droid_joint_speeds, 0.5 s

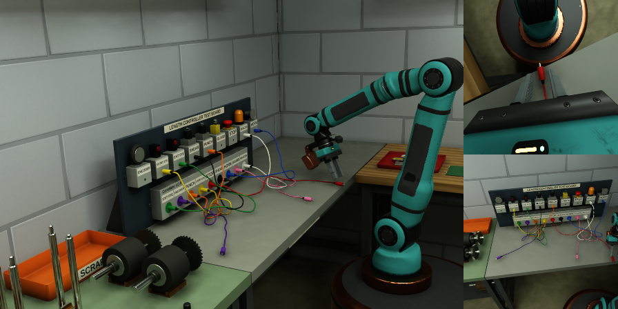R joints 5 -18 136 -2 88 -3, 332 -30 44, -43 1 -90, 2 100 0, 32. Camera -695 1761 668, 64 -72 -25, -75 -65 -5

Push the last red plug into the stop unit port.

[0.01, 0.02, 0.04, 0.02, -0.07, 0.02, 0.71]
